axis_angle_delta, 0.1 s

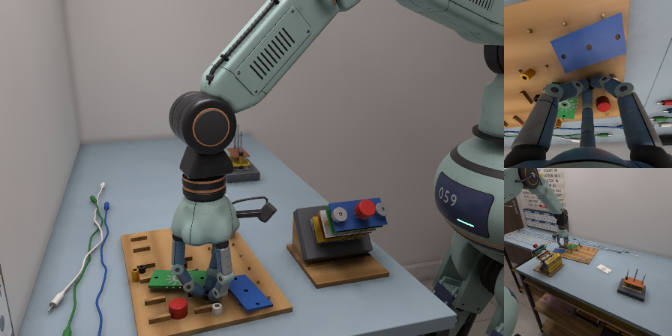R 613 90 29, 0 0 -100, 59 81 0, 6, tips 0 -7 146, 12 6 147, -11 5 147. Base. Camera 708 654 405, -26 -91 -32, -96 28 0

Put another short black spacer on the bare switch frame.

position: -0.1 -0.4 1.9; rotation: -0.03 -0.08 1.00 0.3; gripper: 0.0; thumb: 0.0 0.1 0.0; index: -0.6 -0.2 -0.3; middle: 0.6 -0.1 -0.3
base: 0.0 0.0 0.0
